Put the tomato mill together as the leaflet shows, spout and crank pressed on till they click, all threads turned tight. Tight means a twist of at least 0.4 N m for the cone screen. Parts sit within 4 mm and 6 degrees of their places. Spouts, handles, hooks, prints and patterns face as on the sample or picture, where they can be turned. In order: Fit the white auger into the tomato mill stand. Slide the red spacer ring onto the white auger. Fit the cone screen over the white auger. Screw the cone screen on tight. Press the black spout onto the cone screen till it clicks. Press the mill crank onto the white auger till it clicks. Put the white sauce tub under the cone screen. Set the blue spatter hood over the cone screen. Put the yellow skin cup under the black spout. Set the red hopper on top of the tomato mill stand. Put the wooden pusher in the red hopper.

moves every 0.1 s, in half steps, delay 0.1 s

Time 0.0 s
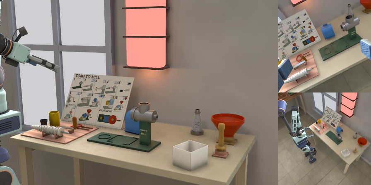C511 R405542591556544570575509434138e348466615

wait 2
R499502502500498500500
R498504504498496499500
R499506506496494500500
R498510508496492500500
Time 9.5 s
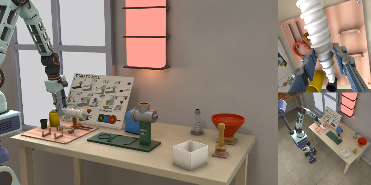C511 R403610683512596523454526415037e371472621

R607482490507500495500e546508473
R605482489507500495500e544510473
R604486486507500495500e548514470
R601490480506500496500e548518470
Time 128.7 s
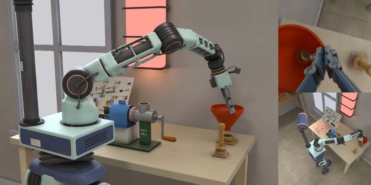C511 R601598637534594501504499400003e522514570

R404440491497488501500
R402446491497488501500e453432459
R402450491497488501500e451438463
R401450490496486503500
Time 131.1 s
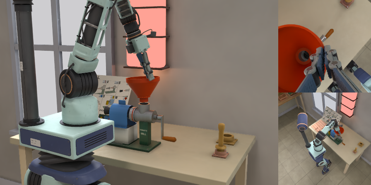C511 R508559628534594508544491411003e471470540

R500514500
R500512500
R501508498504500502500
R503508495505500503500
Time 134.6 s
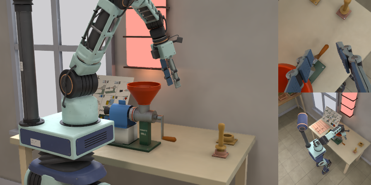C511 R538567620529595514542500409054e486479532

R589548481
R584548483501502498500
R584552483501504498500
R584554483
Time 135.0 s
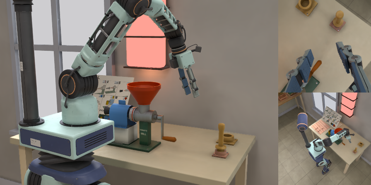C511 R557578616530595513540500408054e497486534

R580554486501502498500e553546501
R579556483501504498500e552550503
R573558486e547548505
R562558490499502497500e541546507
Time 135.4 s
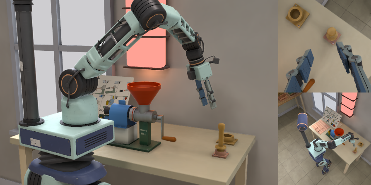C511 R575590612530595512538500407054e509497534

R543552494
R522542500
R508522502
hold
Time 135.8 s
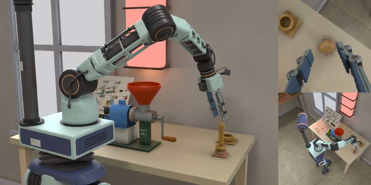C511 R583600611531595512537499407054e514503536

hold
R500500500
hold
hold
R500500500
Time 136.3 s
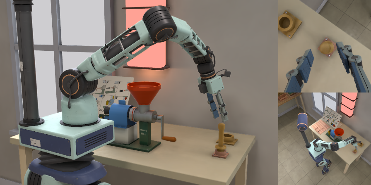C511 R583601611531594512537499407054e514503536

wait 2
R505522503
R507542503
R509552504
R508548502
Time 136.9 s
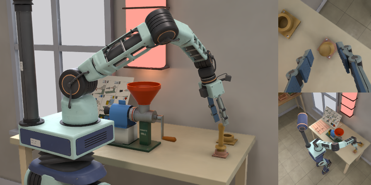C511 R584608612531594511537499407054e516506538

R505530503
R502514501
hold
hold
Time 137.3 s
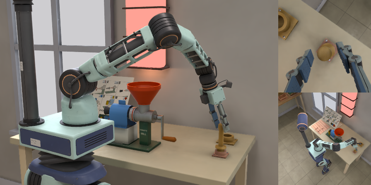C511 R585612612531594512537499407054e518508538

hold
R500500500500500500465
Re502506496
hold
hold
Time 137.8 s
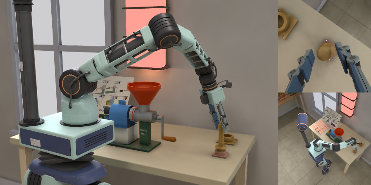C511 R585612612531594511537499407038e518509538

hold
hold
hold
hold
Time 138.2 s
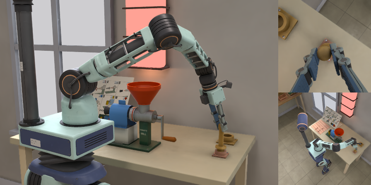C511 R585612612531594512537499407027e518509538

R500498500500500500490
hold
hold
hold
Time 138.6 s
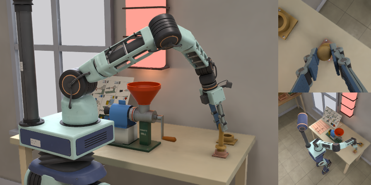C511 R585612612531594512537499407026e518509538

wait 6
R500480500
R497458501
R497436501
R495426502500502500500
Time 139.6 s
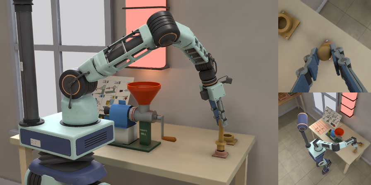C511 R585606612531594512537499407026e517507538

R480414508500504500500e470460497
R463410513500506500500e462452500
R446412520500508500500e457444506
R436418522500510500500e455444511
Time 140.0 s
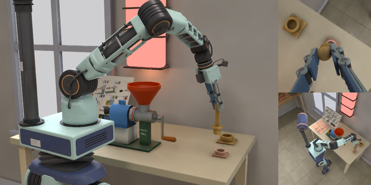C511 R577585615532594511533500406026e507495537

R432422525500512500500e450446516
R432422525499512502500e449452518
R435422524499510502500e451456519
R434420526500510500500e449456518
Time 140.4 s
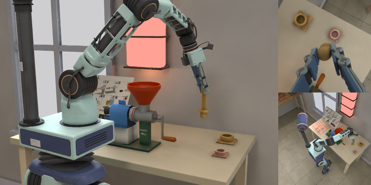C511 R564570619533594508526499403026e499486540

R432422525500512500500
R434422526499512502500
R431422527499512502500
R431426527500512500500
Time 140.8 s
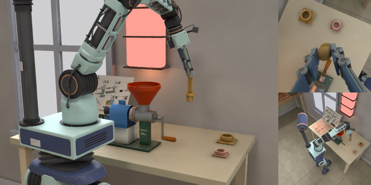C511 R548551626533594505516499401026e484474545

R429428528500512500500
R423432530499512502500
R421442531500512500500
R413448533500512500500
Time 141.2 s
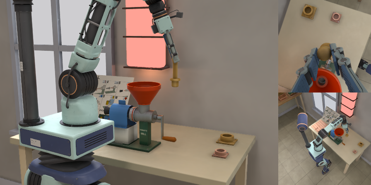C511 R531536632534594502507499400026e472468550

R407460535500512500500
R407478535500512500500
R408504533499512502500
R414528532499510502500
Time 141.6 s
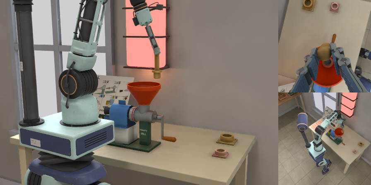C511 R510531640534594498498499400026e461465557

R439552526502508501500
R464574516
R487582505
R496582503e506502516
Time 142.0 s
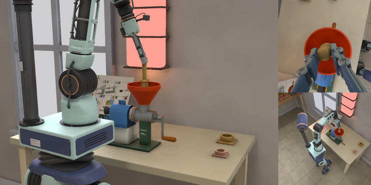C511 R501546643534594497494499400026e455464562

R499572502e523504513
R499552502500500500500e529506509
R500528500e518504504
Re505502503
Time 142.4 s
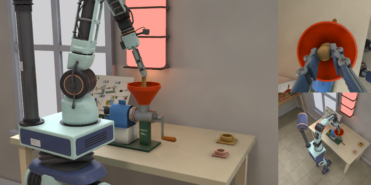C511 R501558643534594497494499400026e460465564

hold
hold
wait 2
R500512500
R501526498499500502500
